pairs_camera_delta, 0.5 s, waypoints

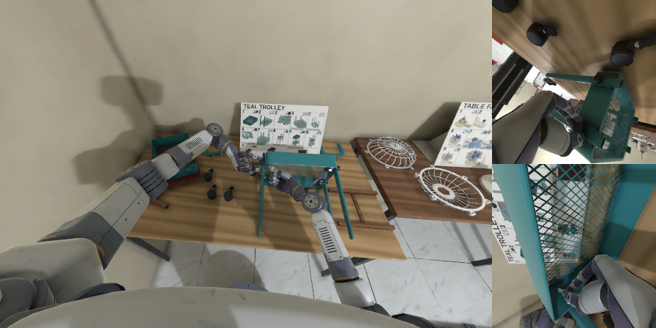R 97 13 687, -80 -59 11, 10 5 99, 0, tips 17 38 124, 17 52 126, 7 44 65, -10 42 58, -22 41 53. L 52 -5 688, 100 7 -6, 6 -100 -7, 15, tips 15 -31 124, 24 -61 126, 7 -61 125, -10 -40 60, -21 -40 54. Base. Head 5 49. Camera 678, 0 -65 -76

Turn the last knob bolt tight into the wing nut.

R: position x=+0 y=+0 z=+2 rotation rx=+7.1 ry=+0.1 rz=-0.8 thumb thumb_x=+1 thumb_y=+7 thumb_z=-2 index index_x=+1 index_y=-7 index_z=-2 middle middle_x=+0 middle_y=+0 middle_z=+0 ring ring_x=+0 ring_y=+0 ring_z=+0 little little_x=+1 little_y=+0 little_z=+1 | L: position x=+1 y=+1 z=+0 rotation rx=+44.3 ry=+3.1 rz=-2.6 grip=-15 thumb thumb_x=+1 thumb_y=-12 thumb_z=-3 index index_x=-1 index_y=+6 index_z=-2 middle middle_x=-1 middle_y=+5 middle_z=-2 ring ring_x=+0 ring_y=-1 ring_z=-4 little little_x=+0 little_y=-1 little_z=-3 | base forward=+0 left=+0 turn_left=+0.0 | head pan=+0.1 tilt=+0.0
